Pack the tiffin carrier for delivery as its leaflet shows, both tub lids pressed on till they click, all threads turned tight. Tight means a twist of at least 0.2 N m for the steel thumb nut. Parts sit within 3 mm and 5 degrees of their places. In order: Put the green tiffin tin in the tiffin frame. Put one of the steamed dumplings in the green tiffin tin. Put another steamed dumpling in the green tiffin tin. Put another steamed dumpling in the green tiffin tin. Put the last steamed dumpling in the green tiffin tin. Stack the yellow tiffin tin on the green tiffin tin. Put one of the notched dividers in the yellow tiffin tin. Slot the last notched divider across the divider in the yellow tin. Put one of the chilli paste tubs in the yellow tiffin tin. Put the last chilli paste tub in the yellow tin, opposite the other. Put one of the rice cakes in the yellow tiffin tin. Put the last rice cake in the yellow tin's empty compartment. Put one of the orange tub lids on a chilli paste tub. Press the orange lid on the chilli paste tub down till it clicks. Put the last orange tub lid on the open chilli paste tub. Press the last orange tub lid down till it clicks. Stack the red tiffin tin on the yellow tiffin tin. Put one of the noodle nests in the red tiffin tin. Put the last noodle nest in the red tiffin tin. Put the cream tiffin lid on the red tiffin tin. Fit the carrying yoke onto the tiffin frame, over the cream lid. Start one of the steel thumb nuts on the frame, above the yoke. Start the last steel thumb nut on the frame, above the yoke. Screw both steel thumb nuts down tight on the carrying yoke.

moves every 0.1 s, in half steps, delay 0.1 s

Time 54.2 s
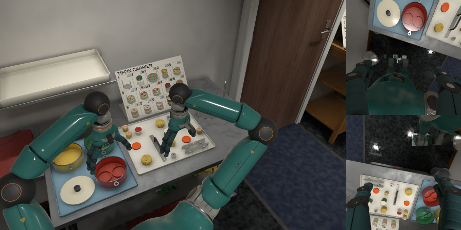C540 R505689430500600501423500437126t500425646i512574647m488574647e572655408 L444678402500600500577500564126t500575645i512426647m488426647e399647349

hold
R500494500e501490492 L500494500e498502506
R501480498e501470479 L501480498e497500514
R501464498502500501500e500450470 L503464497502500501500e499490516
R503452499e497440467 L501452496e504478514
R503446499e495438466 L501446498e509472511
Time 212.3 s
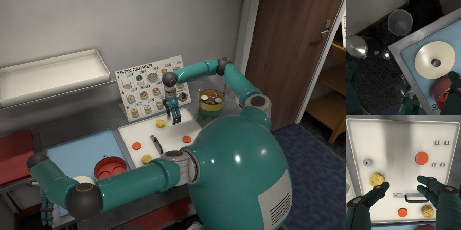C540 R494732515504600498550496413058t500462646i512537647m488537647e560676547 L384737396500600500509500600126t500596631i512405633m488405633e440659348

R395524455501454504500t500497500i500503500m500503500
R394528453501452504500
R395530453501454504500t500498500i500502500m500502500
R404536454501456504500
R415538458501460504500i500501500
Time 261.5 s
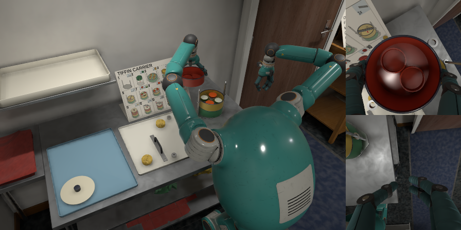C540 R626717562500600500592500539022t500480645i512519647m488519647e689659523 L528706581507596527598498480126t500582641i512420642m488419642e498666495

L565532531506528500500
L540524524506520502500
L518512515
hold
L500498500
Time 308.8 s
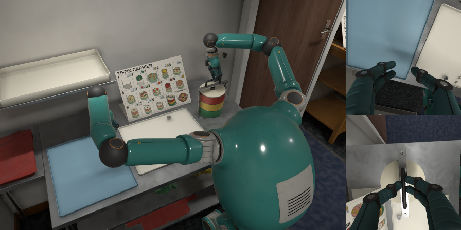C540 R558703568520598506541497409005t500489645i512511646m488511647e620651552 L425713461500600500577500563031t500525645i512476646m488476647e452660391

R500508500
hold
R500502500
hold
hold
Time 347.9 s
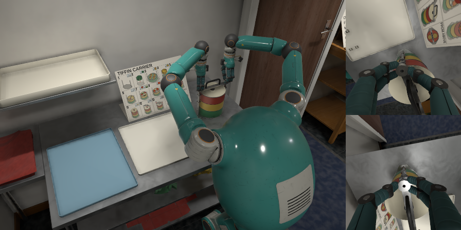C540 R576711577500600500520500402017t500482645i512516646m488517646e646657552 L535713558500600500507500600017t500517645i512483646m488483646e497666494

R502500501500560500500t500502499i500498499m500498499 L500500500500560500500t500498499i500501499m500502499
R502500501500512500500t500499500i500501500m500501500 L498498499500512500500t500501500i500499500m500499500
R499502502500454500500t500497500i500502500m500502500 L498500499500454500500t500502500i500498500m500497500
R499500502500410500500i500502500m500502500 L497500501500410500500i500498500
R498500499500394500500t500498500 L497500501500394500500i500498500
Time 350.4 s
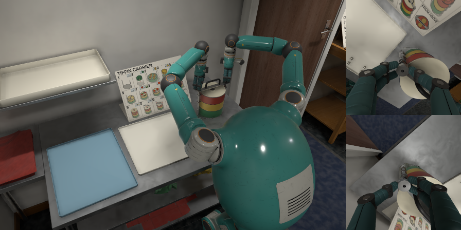C540 R576711577500600500490500401020t500481645i512518646m488518647e646657552 L535713558500600500537500593020t500519645i512482646m488481646e496666494

R498500499500392500500 L500500500498392499500
R498500499500392500500i500501500 L500500500500392500500i500501500
R499500497499392502500t500503500i500497500m500496500 L500500500500392500500t500497500i500503500m500499500
R499500497499392502500t500504500e502504501 L499500497498392499500i500504501
R500500500500398500500t500499500i500501500m500499500 L499500497498398499500t500499500i500501500m500501500
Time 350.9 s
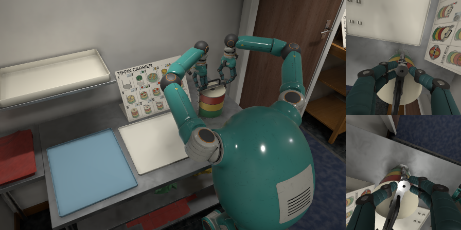C540 R576711577500600500579500439023t500479645i512519646m488520647e646659553 L535713558500600500441500580022t500519645i512480646m488480646e496665494

R500500500500440500500t500503499i500499499m500498499 L500500500500438500500t500495498i500502499m500504499
R500500500500490500500t500507497i500495498m500495498 L500500500500490500500t500492496i500505497m500507498
R500500500500546500500t500508497 L502500501500546500500t500493497i500504498
R502500501500588500500t500504499i500498500m500497499 L502500501500588500500t500495498i500504499m500505499
R502498501500606500500t500504499i500498500e504488495 L502498501500606500500t500495499
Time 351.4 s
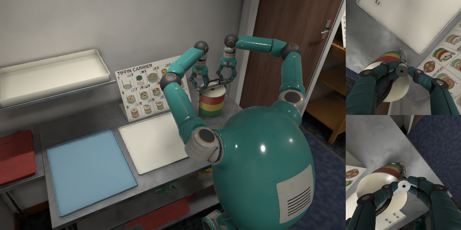C540 R576711577500600500594500467018t500482644i512517645m488517646e646660553 L535713558500600500418500557017t500516644i512482646m488482645e496664494

R502500501501610498500t500505498i500497499m500496498 L502498501502610501500
R502500501501610498500t500506498i500496499m500495498 L502500501502610501500t500493498i500505499m500505499
R502500501500608500500t500507497i500495498m500494498 L502500501500610500500t500492497i500506498m500506498
R502500501500608500500t500508497e504488495 L503500499500608500500i500505499m500505499
R502498501500600500500t500506498i500496499m500495499 L501500498502598501500t500494498i500504499m500504499
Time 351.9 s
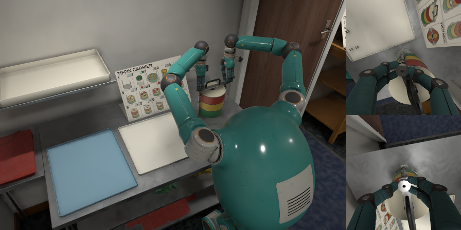C540 R576711577500600500521500402018t500482644i512516646m488517646e646658552 L535713558500600500507500600017t500517645i512483646m488482646e497666494

R502498501500560500500t500502500i500499500m500498500 L500498500502560501500t500498500i500501500m500501500
Rt500499500i500501500m500501500 L500500500500518500500t500501500i500499500m500499500
Rt500498500i500501500 Lt500502500i500498500m500498500
Ri500501500 Li500498500m500498500
hold
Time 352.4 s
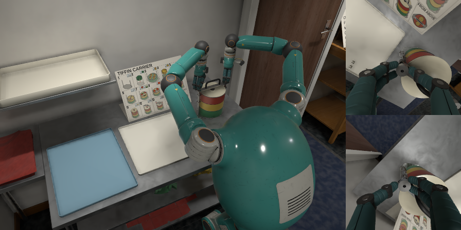C540 R576711577500600500474500403021t500480644i512518646m488519646e646656551 L535713558500600500551500586021t500519645i512481646m488480646e497667494

hold
R497500501500452500500 L498500499500452500500
R497500501501404498500 L498500499498406499500
R498502499501390498500 L498500499498392499500m500501500
R498502499500392500500m500499499e499506502 L498500499500392500500
R498500499499394502500 L500498500500392500500
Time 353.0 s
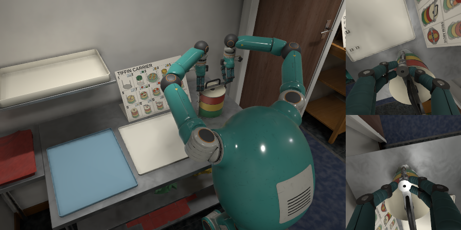C540 R576711577501600500540500408022t500480644i512519646m488519646e646658552 L535713558500600500487500599022t500520645i512481646m488480646e497666494

R499498497499394502500t500502501i500497500m500501500 L500500500498394499500t500497500i500503500m500503500
R501500498500392500500t500503501i500497501m500502501e502504501 L498500499498392499500i500502500m500501500
R500500500500400500500t500499501i500501501m500501501 L498500499500400500500t500494498i500505499m500504499
R498502499500438500500t500503498i500498499m500498499 L500500500500440500500t500491496i500507497m500508497
R500502500500488500500t500507497i500495498m500494498 L500500500500488500500
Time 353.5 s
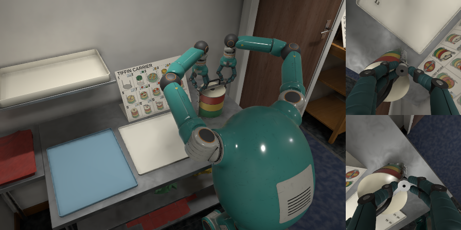C540 R576711577500600500598500480022t500480646i512518647m488520646e646659553 L535713557500600500412500547018t500517645i512483646m488481646e496664494

R500500500500546500500t500511496i500491497m500490498 L502500501500544500500t500494499i500505499m500506499
R502498501500590500500 L502500501500588500500t500495499
R502498501500606500500t500508498i500494498m500494499 L502500501500606500500t500494498
R501500503500608500500t500507498i500495499m500496499e499486496 L502500501502610501500m500506498
R501500503500610500500t500508497i500495498m500495498 L502500501502610501500t500493497i500505498
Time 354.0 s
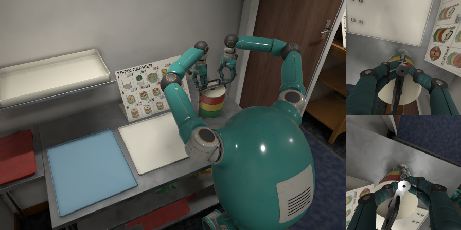C540 R576711577500600500567500426017t500482645i512516646m488517646e646659553 L535713558500600500456500590017t500517645i512483646m488482646e496665494

R502498501501610498500t500508497i500493498m500493498 L500500500500608500500i500506498
R502500501501608498500 L502500501500608500500t500492497i500505498
R502500501500598500500t500506498i500495498m500495498 L501500498502598501500t500494498i500504499m500504499
R502500501500558500500t500502499i500498499m500498499 L501500498502558501500t500498500i500501500m500501500
R500500500500510500500t500499500i500501500m500501500 L500500500500510500500t500501500i500499500m500499500
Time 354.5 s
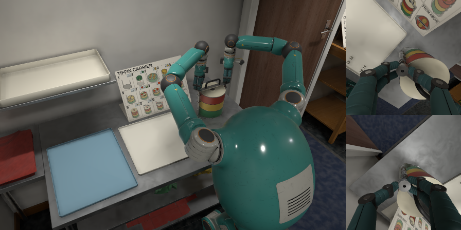C540 R576711577500600500478500403017t500483645i512516646m488518646e646657552 L535713558500600500548500588017t500518645i512484646m488483646e497667494

R497500501500454500500t500498500i500502500m500502500e496498501 L498500499498456499500t500502500i500498500m500498500
R497500501500410500500t500497500i500502500m500502500 L498500499498412499500t500502500i500497500m500497500
R500500500500394500500t500498500 L497500501500394500500i500498500m500498500
R501500498500392500500m500501500 L497500501500392500500m500499500
R499500497500394500500e504504499 L500500500500394500500i500499500
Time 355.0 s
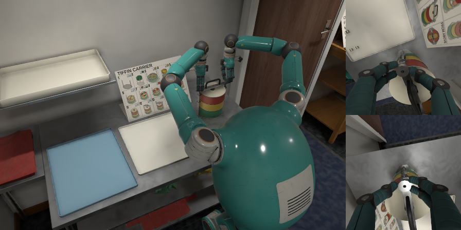C540 R576711577500600500540500408023t500480645i512519647m488520646e646658552 L535713558500600500487500599023t500520646i512481646m488480646e496666494

R498500499499394502500t500503500i500497500m500496500 L500500500498392499500t500497500i500503500m500504500
R498498499499392502500t500501500i500498500m500499500 L499500497498392499500t500497499i500502500m500502500
R498500499500398500500t500505499i500496499m500496499 L499498497500398500500t500494498i500505499m500504499
R499500497502438501500t500509497i500493498m500494498 L500500500500438500500t500491497i500506498m500507498
R500500500500490500500t500509497m500493498 L500500500500490500500t500491496i500507497m500508497
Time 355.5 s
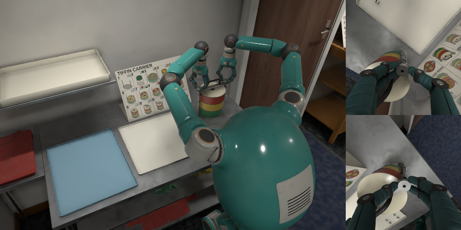C540 R575711577500600500598500480019t500482645i512517646m488518646e645660553 L535713557500600501411500546018t500518645i512483646m488481646e496665494

R502500501500546500500t500509497i500492497m500492498e499490497 L500500500500546500500t500491497i500507498m500508498
R502500501500588500500 L501500503500588500500t500491497i500507498
R502500501500606500500 L502500501500606500500
R501500503500610500500t500509497i500493498 L502500501502610501500m500508497
R501500503500612500500 L502500501502610501500
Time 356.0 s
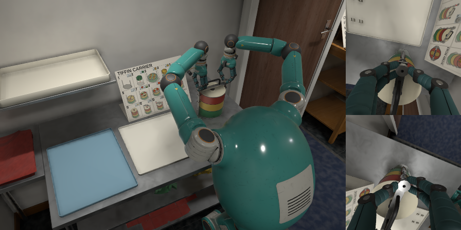C540 R576711577500600500567500426016t500482645i512516646m488517646e646659552 L535713558500600500456500590016t500517645i512484646m488483646e496665494

R502500501501610498500e499486496 L502500501500608500500
R502500501501608498500 L502500501500608500500i500506498m500506498
R502500501500598500500t500507498i500495498m500495498 L501500498502600501500t500494498i500505499m500505499
R502500501500558500500t500502499i500498499m500498499 L501500498502558501500t500498499i500502499m500502499
R500500500500510500500t500499500i500501500m500501500 L500500500500510500500t500501500i500499500m500499500
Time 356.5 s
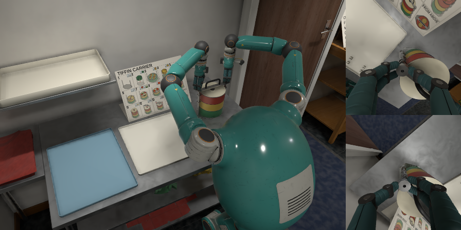C540 R576711577500600500478500403017t500483645i512516646m488518646e646656552 L535713558500600500548500588017t500517645i512484646m488483646e497667494

R497500501500454500500t500498500i500502500m500502500 L498500499498454499500t500502500i500498500m500498500
R497500501500412500500t500498500i500502500 L498500499498412499500t500502500i500497500m500498500
R500500500500396500500e497502501 L497500501500396500500i500498500
R501500498500392500500 L497500501500392500500
R499500497499390502500 L500500500500392500500
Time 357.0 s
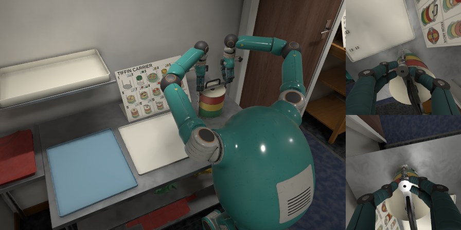C540 R576711577501600501539500408022t500480645i512520647m488520646e646657552 L535713558500600500487500599023t500520645i512481646m488480646e496666494

R498500499499392502500t500503500i500497500m500497500 L500498500498394499500t500497500i500503500m500499500
R500500500500392500500t500502500i500498500m500498500 L498500499498392499500i500501500m500502500
R499500497500400500500t500506499i500496499m500496499e500502500 L498500499500398500500t500494498i500504499m500505499
R499500497500438500500t500510497i500493498m500494498 L501500498500438500500t500491497i500507498m500508498e499490497
R500498500500490500500m500494498 L501500498500490500500t500492497
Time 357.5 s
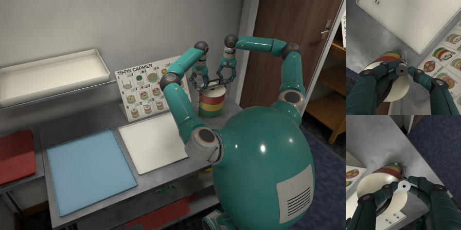C540 R576711577500600500598500480018t500482645i512518646m488518646e646660553 L535713558500600501411500546018t500517645i512482646m488481646e496665494

R502500501500546500500t500507498m500495499 L500498500500546500500t500491497i500507498m500508498
R502500501500588500500 L501498503500588500500i500507498
R502498501500606500500t500506498i500495499 L502500501500606500500t500493497i500506498m500506498
R501500503501610498500 L502500501502610501500t500494498m500505499
R502500501501610498500 L502500501502610501500t500493497m500506498
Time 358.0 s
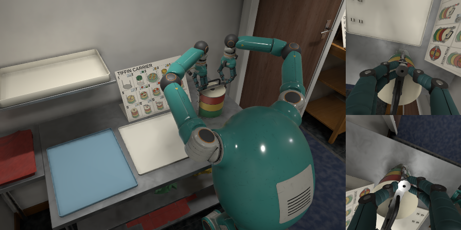C540 R576711577500600500567500426017t500482645i512516646m488517646e646659552 L535713558500600500456500590017t500517645i512483646m488482646e496665494

R502500501500610500500t500508497i500495498e499486496 L501500498500610500500t500492497i500507498
R502500501500608500500 L501500498500606500500t500491497m500507498
R502500501500598500500t500505498i500496499m500496499 L501500498502598501500t500493498i500505499m500505499
R502500501500558500500t500501500i500499500m500499500 L500498500502560501500t500497499i500501499m500501499
R500500500500510500500t500499500i500501500m500501500 L500500500500510500500t500501500i500499500m500499500
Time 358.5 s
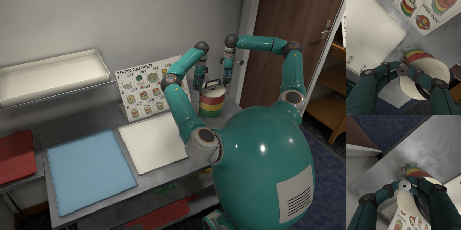C540 R576711577500600500478500402017t500483645i512517647m488518646e646656552 L535713558500600500548500588017t500518645i512484646m488483646e496666494

R499500502500454500500t500497500i500502500m500502500 L500500500500454500500t500502500i500497500m500497500
R497500501500412500500t500497500i500503500m500503500 L497500501500412500500
R498500499500396500500e502504501 L497500501498396499500i500498500m500498500
R501500498500392500500 L500500500498392499500m500499500
R499500497500392500500m500500499 L501500498500392500500
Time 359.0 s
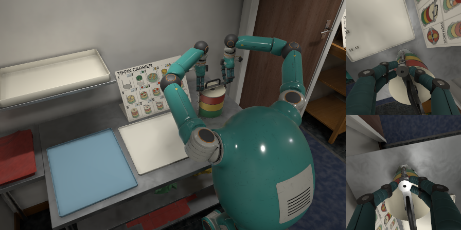C540 R576711577500600500539500408024t500479645i512520647m488521647e646658552 L535713558500600500488500599023t500520645i512481646m488479646e496666494

R499502497500392500500t500504500i500496500m500495500 L498500499500392500500t500497500i500503500m500504500
R498500499499394502500t500503499i500497499m500498499 L498498499498394499500
R498500499499400502500t500506498i500495498m500496499e503500499 L498500499498398499500t500499500i500500501m500501500
R501500498500438500500t500509497i500493498m500494498 L500500500500438500500t500496498i500502499m500503499
R500498500502488501500t500509497i500493498m500494498 L500500500500490500500t500492497i500505498m500506498
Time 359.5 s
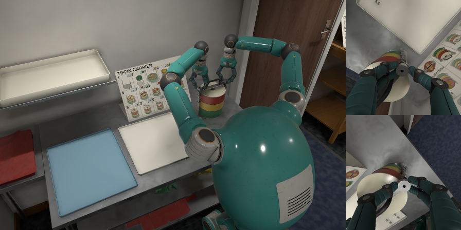C540 R576711577500600500598500480019t500482645i512517646m488518646e646660553 L535713558500600500411500546020t500518645i512482647m488481647e496664494

R500500500500546500500t500510497i500493498m500493498 L500500500500546500500
R502498501500590500500 L502500501500588500500t500494498
R501498503501606498500 L502500501500606500500i500505498
R502500501501608498500 L502500501502610501500t500493498i500506498m500505498
R502500501500610500500 L502498501502610501500t500492497m500506498
